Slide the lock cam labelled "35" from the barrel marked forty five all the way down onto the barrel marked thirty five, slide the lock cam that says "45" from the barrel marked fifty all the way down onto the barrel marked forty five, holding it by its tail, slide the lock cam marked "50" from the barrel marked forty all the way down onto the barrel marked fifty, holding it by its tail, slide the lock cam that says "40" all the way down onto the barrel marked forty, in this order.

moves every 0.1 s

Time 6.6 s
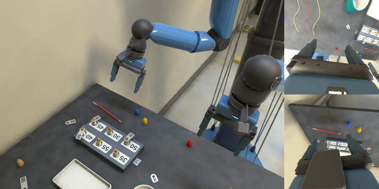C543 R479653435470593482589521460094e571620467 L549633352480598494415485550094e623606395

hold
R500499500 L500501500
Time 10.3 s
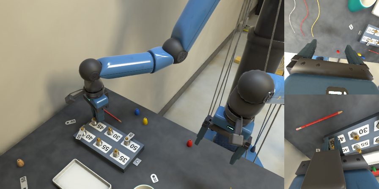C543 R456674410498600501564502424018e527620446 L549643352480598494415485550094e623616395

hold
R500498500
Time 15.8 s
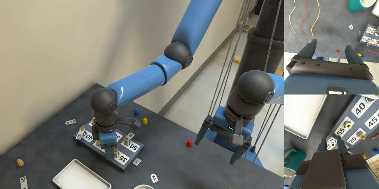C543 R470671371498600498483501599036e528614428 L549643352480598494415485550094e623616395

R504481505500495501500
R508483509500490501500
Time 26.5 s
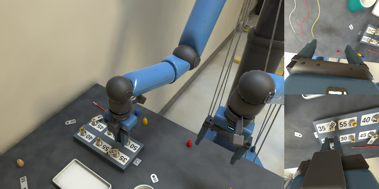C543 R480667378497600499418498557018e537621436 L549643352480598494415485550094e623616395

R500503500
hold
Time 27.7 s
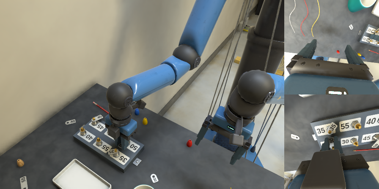C543 R480673378497600499418499557018e537621436 L549643352480598494415485550094e623616395

hold
R500501500500500500518
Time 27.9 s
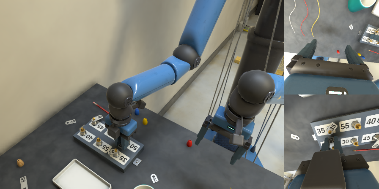C543 R480673378497600499418499557018e537621436 L549643352480598494415485550094e623616395

hold
hold
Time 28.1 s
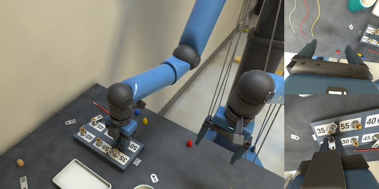C543 R480674378498600499418499557032e537621436 L549643352480598494415485550094e623616395

R500500500
R500498500
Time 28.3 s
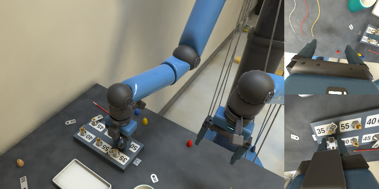C543 R480674378498600499418499557036e537621436 L549643352480598494415485550094e623616395

R501490500
R499482502500501501500
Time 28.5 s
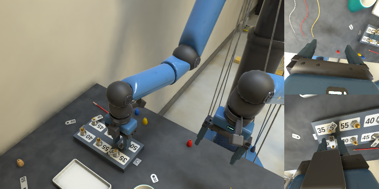C543 R480671378497600499418498557036e537621436 L549643352480598494415485550094e623616395

R489481507498504503500
R478485514495507505500
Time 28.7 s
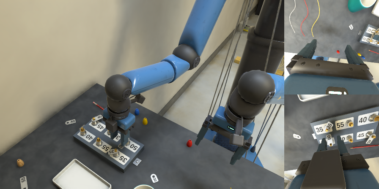C543 R477667380494600497421497561036e537621437 L549643352480598494415485550094e623616395

R468492520493509507500
R461497524493511508500
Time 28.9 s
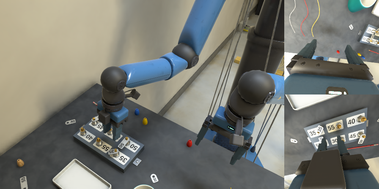C543 R469665385488599492426497567036e536622440 L549643352480598494415485550094e623616395

R458499525493513508500
R458500526494513506500
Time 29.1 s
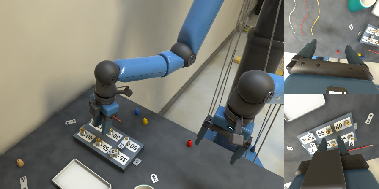C543 R459665391482598488433497574036e535622443 L549643352480598494415485550094e623616395

R459500528497513502500
R459499528499514499500
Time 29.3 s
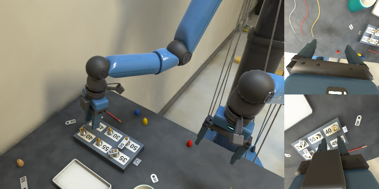C543 R450665397480597488441498581036e531621444 L549643352480598494415485550094e623616395

R461500528502513495500
R463500528504512491500
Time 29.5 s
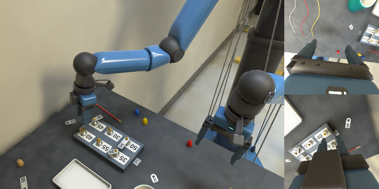C543 R441666404485598492449499586036e524618444 L549643352479598494415485550094e623616395

R465500527505512489500
R468501526505512489500
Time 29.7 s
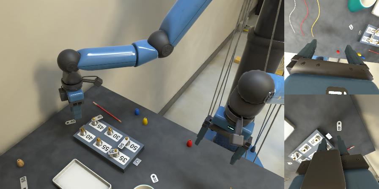C543 R434666409493600497458500591036e514611443 L549643352480598494415485550094e623616395

R476507519503509492500
R485513512502505495500
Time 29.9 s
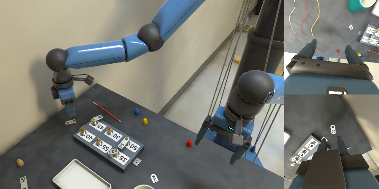C543 R429668413499600499463501593036e505604442 L548643352480598494415485550094e623616395

R494518506
R499520502501501500500
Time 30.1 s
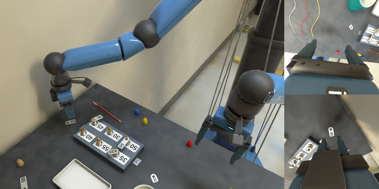C543 R428671414500600500464500593036e502601442 L548643352480598494415485550094e623616395

R501520500
R500516499
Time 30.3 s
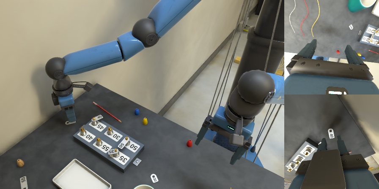C543 R428677414500600500465500594036e501599441 L549643352480598494415485550094e623616395

R500509500
hold
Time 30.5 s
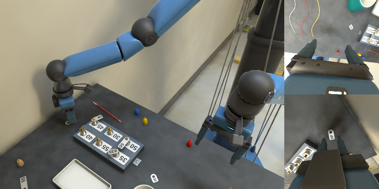C543 R428679414500600500464500593036e500599441 L549643352480598494415485550094e623616395

hold
hold
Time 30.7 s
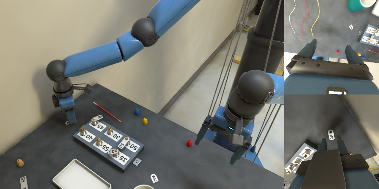C543 R428679414500600500464500593036e500599441 L549643352480598494415485550094e623616395

R500507500
R500514500
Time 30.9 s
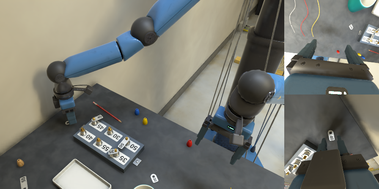C543 R428681414500600500464500593036e500598441 L549643352480598494415485550094e623616395

R500513500
R500508500
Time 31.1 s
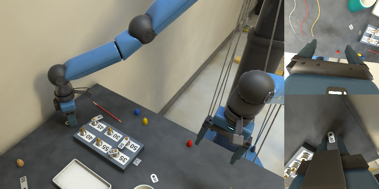C543 R428684414500600500464500593036e498596440 L549643352480598494415485550094e623616395

R500504500
hold
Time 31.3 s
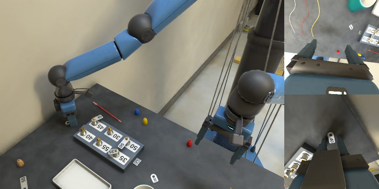C543 R428684414500600500464500593036e497595440 L549643352480598494415485550094e623616395

hold
hold
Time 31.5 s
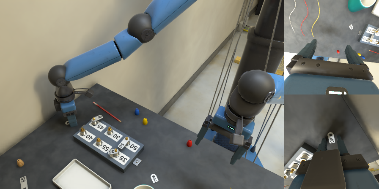C543 R428684414500600500464500593036e497595440 L549643352480598494415485550094e623616395

hold
hold
R500501500500500500464
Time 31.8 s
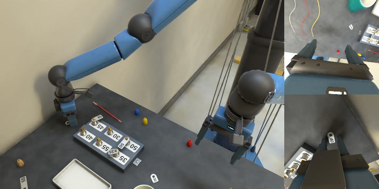C543 R428684414500600500464500593036e497595440 L549643352480598494415485550094e623616395

hold
hold
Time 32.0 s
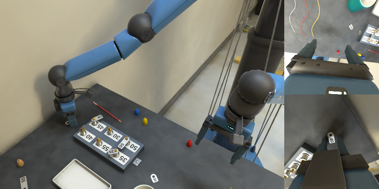C543 R428684414500600500464500593036e497594440 L549643352480598494415485550094e623616395

hold
hold
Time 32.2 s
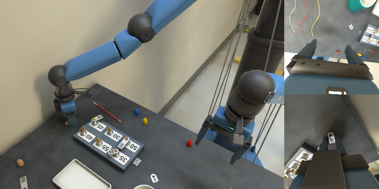C543 R428684414500600500464500593022e497594440 L549643352480598494415485550094e623616395

hold
hold
